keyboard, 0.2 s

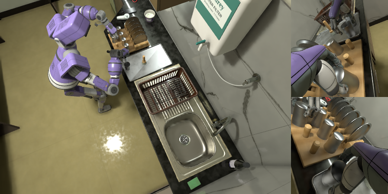R -225 1378 914, 0 100 0, 53 0 85, 68, tips 15 5 125, 24 88 125, 7 88 126, -10 40 66. L -336 1366 1133, 4 100 2, -80 2 60, 40, tips 15 -17 124, 24 -72 126, 6 -73 126, -10 -42 56. Base. Camera 2293, -2 94 35, 100 2 0

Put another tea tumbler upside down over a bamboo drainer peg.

R> x19 thumb 0 9 0 index 0 -9 0 middle 0 -9 0 L> x2 thumb 0 13 2 index 0 -6 2 middle 0 -7 2 ring 0 2 0
